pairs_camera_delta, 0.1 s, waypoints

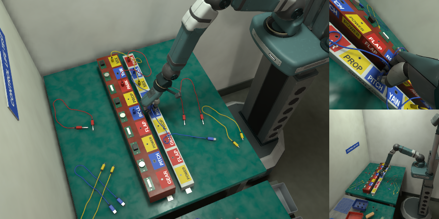R -59 0 1405, 6 49 87, -91 38 -16, 0, tips 17 37 123, 16 58 125, 7 44 63. Base. Camera 1226, 0 -55 -83

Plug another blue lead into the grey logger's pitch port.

position x=+0 y=+0 z=+1 rotation rx=+0.4 ry=-0.2 rz=-0.4 thumb thumb_x=+1 thumb_y=+22 thumb_z=-10 index index_x=+5 index_y=-24 index_z=-11 middle middle_x=+0 middle_y=+0 middle_z=+0 | base forward=+0 left=+0 turn_left=+0.1
